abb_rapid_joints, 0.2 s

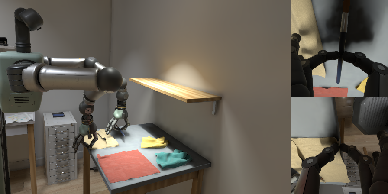R joints 97 36 -119 136 -58 -20 2, 352 -106 24, 9 17 -98, -100 -1 -9, 0, tips 0 -10 146, 23 78 145, 0 7 148, -23 78 145. L joints 96 4 -112 74 -71 13 -21, 565 6 43, -3 0 -100, 100 -2 -3, 4, tips 0 14 128, 23 -80 145, 0 -7 130, -23 -84 143. Torso joints 703. Base. Camera 162 -1187 560, 42 88 -22, 91 -42 7
T_ROB_R: MoveAbsJ [96.9,35.8,-119.3,135.7,-58.0,-19.6,2.0], vmax, fine, tool0;
T_ROB_R: g_MoveTo 0.0;
T_ROB_R: Set_thumb [0.0,-9.5,145.6];
T_ROB_R: Set_index [23.0,77.5,145.4];
T_ROB_R: Set_middle [0.0,7.0,148.0];
T_ROB_R: Set_ring [-23.0,77.5,144.8];
T_ROB_L: MoveAbsJ [95.8,4.1,-112.4,73.9,-71.0,12.8,-20.7], vmax, fine, tool0;
T_ROB_L: g_MoveTo 3.8;
T_ROB_L: Set_thumb [0.0,14.1,128.5];
T_ROB_L: Set_index [23.0,-79.6,144.6];
T_ROB_L: Set_middle [0.0,-7.4,130.5];
T_ROB_L: Set_ring [-23.0,-84.1,143.0];
Set_torso [703.2];
Set_base [0.0,0.0,0.0];

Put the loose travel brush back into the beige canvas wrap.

T_ROB_R: MoveAbsJ [96.7,39.0,-118.9,135.7,-55.9,-18.2,-1.4], vmax, fine, tool0;
T_ROB_R: Set_thumb [0.0,18.6,129.1];
T_ROB_R: Set_index [23.0,77.4,145.5];
T_ROB_R: Set_middle [0.0,-33.2,118.2];
T_ROB_R: Set_ring [-23.0,78.3,144.5];
T_ROB_L: MoveAbsJ [96.9,6.0,-112.7,79.9,-70.2,12.5,-15.2], vmax, fine, tool0;
T_ROB_L: g_MoveTo 0.0;
T_ROB_L: Set_thumb [0.0,10.8,126.6];
T_ROB_L: Set_index [23.0,-79.4,144.8];
T_ROB_L: Set_middle [0.0,-1.6,127.3];
T_ROB_L: Set_ring [-23.0,-88.7,139.7];
Set_torso [700.3];
Set_base [0.2,0.0,0.0];
